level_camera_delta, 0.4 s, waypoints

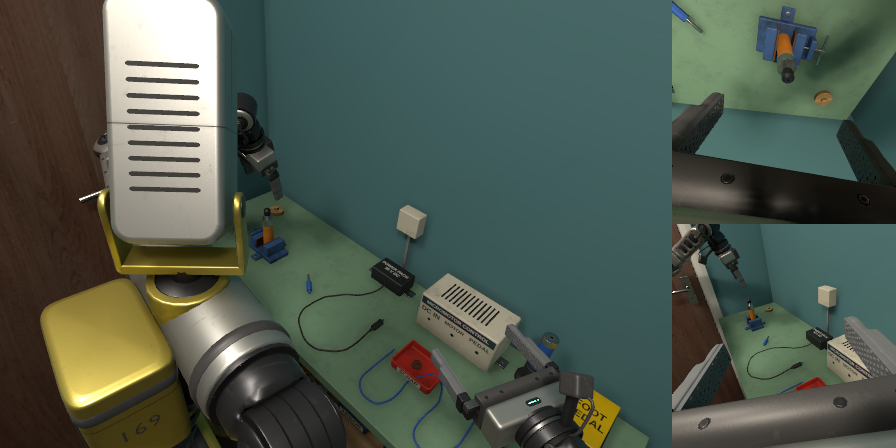R 225 467 370, -31 7 95, 94 -10 32, 110. L -146 525 885, 13 95 29, -69 -13 72, 110. Base. Camera 766, 4 59 81, 100 -6 0

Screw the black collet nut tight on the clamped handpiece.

done
